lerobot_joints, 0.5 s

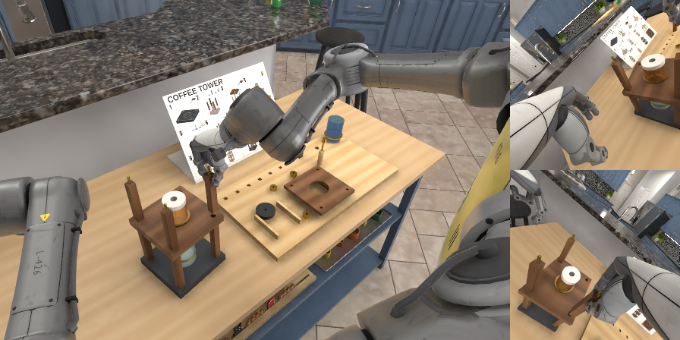R joints 68 30 -75 117 35 -100 101, 595 17 297, 0 0 -100, 99 -11 0, 4, tips 16 36 134, 17 64 135, 7 49 68, -11 47 60. L joints 47 55 -44 93 70 -58 0, 726 287 262, 0 0 -100, -77 64 0, 60, tips 12 -13 134, 26 -89 135, 7 -89 135, -11 -44 71. Torso joints 862. Base. Camera 186 463 836, 42 -64 -65, -83 -56 2
{"right_j1.pos": 67.5, "right_j2.pos": 29.7, "right_j3.pos": -74.8, "right_j4.pos": 116.7, "right_j5.pos": 34.9, "right_j6.pos": -99.5, "right_j7.pos": 100.8, "right_grip.pos": 4, "right_thumb_x.pos": 16.2, "right_thumb_y.pos": 36.1, "right_thumb_z.pos": 133.8, "right_index_x.pos": 16.9, "right_index_y.pos": 64.3, "right_index_z.pos": 135.2, "right_middle_x.pos": 7.2, "right_middle_y.pos": 48.9, "right_middle_z.pos": 67.7, "right_ring_x.pos": -10.6, "right_ring_y.pos": 47.0, "right_ring_z.pos": 60.2, "left_j1.pos": 47.0, "left_j2.pos": 55.0, "left_j3.pos": -43.7, "left_j4.pos": 93.3, "left_j5.pos": 70.4, "left_j6.pos": -58.0, "left_j7.pos": 0.1, "left_grip.pos": 58, "left_thumb_x.pos": 12.4, "left_thumb_y.pos": -12.9, "left_thumb_z.pos": 133.6, "left_index_x.pos": 25.7, "left_index_y.pos": -88.7, "left_index_z.pos": 135.1, "left_middle_x.pos": 6.6, "left_middle_y.pos": -88.8, "left_middle_z.pos": 135.1, "left_ring_x.pos": -10.7, "left_ring_y.pos": -43.8, "left_ring_z.pos": 71.4, "t1.pos": 862.5, "forward.pos": 0.0, "left.pos": 0.0, "turn_left.pos": 0.0}

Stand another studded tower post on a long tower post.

{"right_j1.pos": 66.3, "right_j2.pos": 29.3, "right_j3.pos": -76.2, "right_j4.pos": 116.7, "right_j5.pos": 32.1, "right_j6.pos": -99.6, "right_j7.pos": 102.4, "right_grip.pos": 0, "right_thumb_x.pos": 17.9, "right_thumb_y.pos": 56.3, "right_thumb_z.pos": 126.4, "right_index_x.pos": 20.2, "right_index_y.pos": 45.4, "right_index_z.pos": 127.9, "right_middle_x.pos": 7.1, "right_middle_y.pos": 48.3, "right_middle_z.pos": 68.0, "right_ring_x.pos": -10.6, "right_ring_y.pos": 46.3, "right_ring_z.pos": 60.3, "left_j1.pos": 47.0, "left_j2.pos": 55.0, "left_j3.pos": -43.8, "left_j4.pos": 93.2, "left_j5.pos": 70.4, "left_j6.pos": -58.0, "left_j7.pos": 0.1, "left_grip.pos": 58, "left_thumb_x.pos": 12.6, "left_thumb_y.pos": -12.1, "left_thumb_z.pos": 133.6, "left_index_x.pos": 25.2, "left_index_y.pos": -89.3, "left_index_z.pos": 134.9, "left_middle_x.pos": 6.6, "left_middle_y.pos": -88.6, "left_middle_z.pos": 134.8, "left_ring_x.pos": -10.7, "left_ring_y.pos": -43.8, "left_ring_z.pos": 71.5, "t1.pos": 862.5, "forward.pos": 0.0, "left.pos": 0.0, "turn_left.pos": 0.0}
